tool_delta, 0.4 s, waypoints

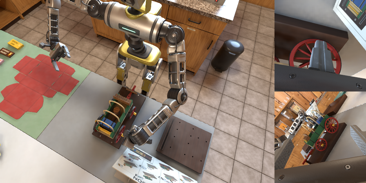R -437 736 591, 48 1 -87, -71 59 -39, 110. L -42 884 183, -35 92 18, -44 1 -90, 0. Base. Camera 953, 2 88 48, 100 -2 0

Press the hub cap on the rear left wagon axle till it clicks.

R500501499500500500500 L496500449500487502500 B500499499
